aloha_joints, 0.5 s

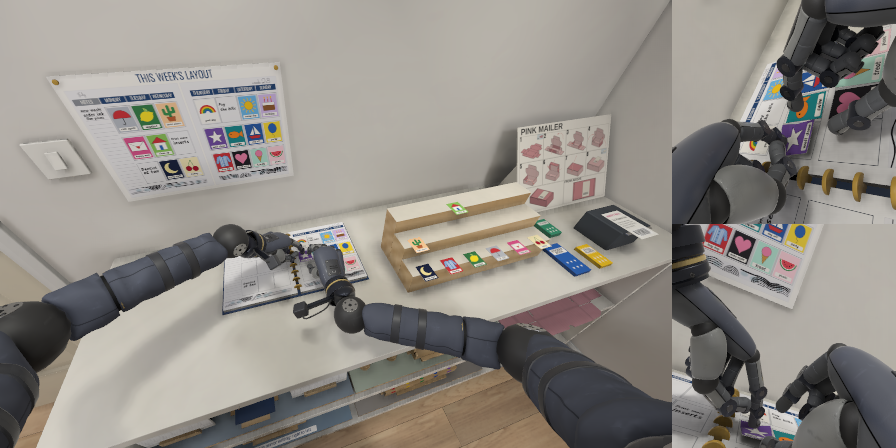R joints 38 27 -75 95 -45 -51 111, 606 -16 54, 69 33 -64, 70 -7 71, 13, tips 15 26 125, 15 65 126, 6 44 74, -10 40 66, -21 39 60. L joints 66 29 -86 77 65 -37 10, 632 54 16, 6 -7 -100, -73 68 -9, 0, tips 33 -78 94, 28 -107 123, 6 -41 64, -10 -37 59, -22 -38 54. Torso joints 667. Base. Head -9 42. Camera 131 -13 605, 73 -11 -67, -15 -99 0
[1.158, 0.501, -1.495, 1.342, 1.139, -0.645, 0.170, 0.00, 0.033, -0.078, 0.094, 0.028, -0.107, 0.123, 0.006, -0.041, 0.064, -0.010, -0.037, 0.059, -0.022, -0.038, 0.054, 0.663, 0.474, -1.307, 1.664, -0.791, -0.898, 1.944, 0.14, 0.015, 0.026, 0.125, 0.015, 0.065, 0.126, 0.006, 0.044, 0.074, -0.010, 0.040, 0.066, -0.021, 0.039, 0.060, 0.667, 0.000, 0.000, 0.000, -0.155, 0.735]

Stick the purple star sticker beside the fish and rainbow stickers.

[1.184, 0.499, -1.504, 1.397, 1.099, -0.729, 0.246, 0.00, 0.032, -0.078, 0.095, 0.027, -0.096, 0.125, 0.006, -0.041, 0.064, -0.010, -0.037, 0.059, -0.022, -0.038, 0.055, 0.646, 0.807, -1.318, 2.007, -0.700, -0.956, 1.862, 0.10, 0.015, 0.029, 0.125, 0.015, 0.065, 0.125, 0.006, 0.044, 0.074, -0.010, 0.040, 0.066, -0.021, 0.039, 0.060, 0.667, 0.000, 0.000, 0.001, -0.154, 0.735]
